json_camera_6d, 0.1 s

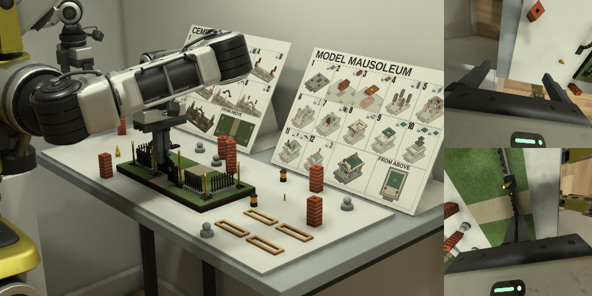R -133 21 1585, 3 94 33, -78 23 -58, 3. L -375 -149 1860, 3 94 33, 63 24 -74, 110. Base. Camera 618, -3 -94 -33
{"right": {"position": [-0.133, 0.021, 1.585], "rotation": [0.626, 0.241, -0.742, -0.779, 0.227, -0.584], "gripper": 0.003}, "left": {"position": [-0.375, -0.149, 1.860], "rotation": [0.778, -0.235, 0.583, 0.627, 0.240, -0.741], "gripper": 0.110}, "base": [0.000, 0.000, 0.000]}

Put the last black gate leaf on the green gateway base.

{"right": {"position": [-0.132, 0.033, 1.589], "rotation": [0.627, 0.236, -0.743, -0.779, 0.228, -0.584], "gripper": 0.000}, "left": {"position": [-0.375, -0.149, 1.860], "rotation": [0.778, -0.235, 0.583, 0.627, 0.240, -0.741], "gripper": 0.110}, "base": [0.000, 0.000, 0.000]}
